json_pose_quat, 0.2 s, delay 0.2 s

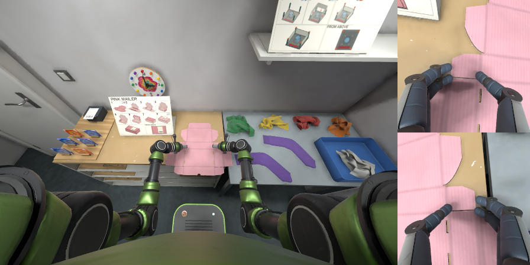R 549 -144 826, 44 15 -89, 1 -99 -16, 42, tips 0 -31 145, 12 30 147, -12 27 146. L 548 146 824, 49 -8 -87, 0 -100 9, 42, tips 0 31 146, 12 -30 147, -12 -27 146. Base. Camera 101 1 1687, 55 1 -83, 1 -100 0
{"right": {"position": [0.549, -0.144, 0.826], "rotation": [0.079, -0.971, 0.015, -0.224], "gripper": 0.042, "thumb": [0.000, -0.031, 0.145], "index": [0.012, 0.030, 0.147], "middle": [-0.012, 0.027, 0.146]}, "left": {"position": [0.548, 0.146, 0.824], "rotation": [0.043, 0.967, 0.010, 0.251], "gripper": 0.042, "thumb": [0.000, 0.031, 0.146], "index": [0.012, -0.030, 0.147], "middle": [-0.012, -0.027, 0.146]}, "base": [0.000, 0.000, 0.000]}

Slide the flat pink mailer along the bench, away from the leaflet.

{"right": {"position": [0.529, -0.144, 0.818], "rotation": [0.082, -0.973, 0.023, -0.215], "gripper": 0.049, "middle": [-0.012, 0.039, 0.148]}, "left": {"position": [0.532, 0.144, 0.817], "rotation": [0.050, 0.969, 0.006, 0.240], "gripper": 0.047, "index": [0.012, -0.030, 0.146], "middle": [-0.012, -0.037, 0.148]}}
